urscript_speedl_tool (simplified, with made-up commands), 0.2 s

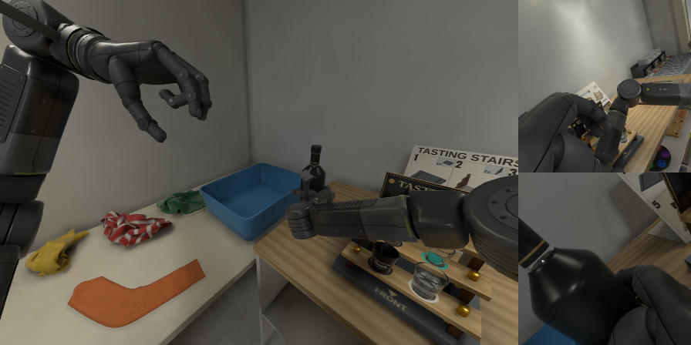R 170 317 532, -14 26 96, 99 4 14, 96, tips 15 -13 123, 21 105 124, 3 106 125, -12 107 122, -27 101 104. L -110 28 237, 45 83 -33, -89 45 -8, 45, tips 15 -17 124, 24 -77 125, 6 -77 125, -10 -40 66, -22 -40 59. Base. Head 14 17. Camera 446, -1 41 91, 100 3 0

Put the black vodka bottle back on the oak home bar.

right: speedl(in_tool([0.000, 0.000, 0.000, 0.00, 0.00, 0.00]), a=5)
right: rq_move(0)
right: set_thumb([0.000, 0.000, 0.000])
right: set_index([0.000, 0.000, 0.000])
right: set_middle([0.000, 0.000, 0.000])
right: set_ring([0.000, 0.000, 0.000])
right: set_little([0.000, 0.000, 0.000])
left: speedl(in_tool([0.000, 0.000, 0.000, 0.00, 0.00, 0.00]), a=5)
left: rq_move(135)
left: set_thumb([0.000, 0.000, 0.000])
left: set_index([0.000, 0.000, 0.000])
left: set_middle([0.000, 0.000, 0.000])
left: set_ring([0.000, 0.000, 0.000])
left: set_little([0.000, 0.000, 0.000])
set_base([0.000, 0.000, 0.00])
set_head([0.00, 0.00])
